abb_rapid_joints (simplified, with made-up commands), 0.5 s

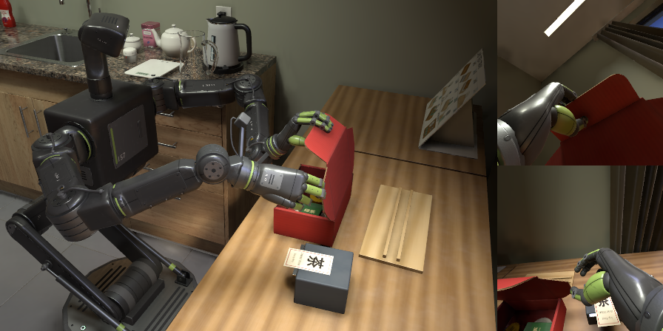R joints 95 41 -74 75 -102 42 -116, 695 -153 225, 33 71 -63, 94 -24 22, 30, tips 15 25 124, 24 70 125, 6 69 126, -10 40 66, -21 39 60. L joints 97 23 -111 90 -39 -84 120, 667 71 249, 100 1 7, 7 -1 -100, 8, tips 15 -35 123, 21 -58 124, 4 -58 123, -12 -59 122, -27 -69 110. Torso joints 248. Base. Camera 899 -929 755, -35 78 -51, 91 41 1
T_ROB_R: MoveAbsJ [95.1,41.0,-73.6,74.9,-101.9,42.1,-116.3], v10, fine, tool0;
T_ROB_R: g_MoveTo 29.6;
T_ROB_R: Set_thumb [15.1,24.9,124.0];
T_ROB_R: Set_index [24.2,69.6,125.3];
T_ROB_R: Set_middle [6.4,69.5,125.5];
T_ROB_R: Set_ring [-9.7,40.1,66.1];
T_ROB_R: Set_little [-21.2,38.9,59.6];
T_ROB_L: MoveAbsJ [97.4,23.2,-110.5,89.7,-39.3,-84.1,120.3], v10, fine, tool0;
T_ROB_L: g_MoveTo 7.5;
T_ROB_L: Set_thumb [15.2,-35.1,123.4];
T_ROB_L: Set_index [21.0,-57.7,123.6];
T_ROB_L: Set_middle [4.1,-57.5,123.0];
T_ROB_L: Set_ring [-12.2,-58.6,122.1];
T_ROB_L: Set_little [-27.4,-69.2,109.5];
Set_torso [248.4];
Set_base [0.0,0.0,0.0];

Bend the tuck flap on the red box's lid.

T_ROB_R: MoveAbsJ [94.9,41.0,-73.6,75.0,-101.9,42.0,-116.2], v10, fine, tool0;
T_ROB_R: g_MoveTo 30.4;
T_ROB_R: Set_thumb [15.2,24.1,124.0];
T_ROB_R: Set_index [24.2,70.0,125.3];
T_ROB_R: Set_middle [6.4,69.7,125.3];
T_ROB_R: Set_ring [-9.7,40.2,66.7];
T_ROB_R: Set_little [-20.6,39.0,59.7];
T_ROB_L: MoveAbsJ [103.8,26.5,-105.1,97.7,-20.4,-78.7,109.4], v80, fine, tool0;
T_ROB_L: g_MoveTo 34.4;
T_ROB_L: Set_thumb [15.1,-23.4,124.2];
T_ROB_L: Set_index [21.1,-74.0,125.7];
T_ROB_L: Set_middle [4.1,-70.1,125.2];
T_ROB_L: Set_ring [-12.2,-70.5,122.1];
T_ROB_L: Set_little [-27.3,-73.2,109.5];
Set_base [0.0,-0.2,0.0];
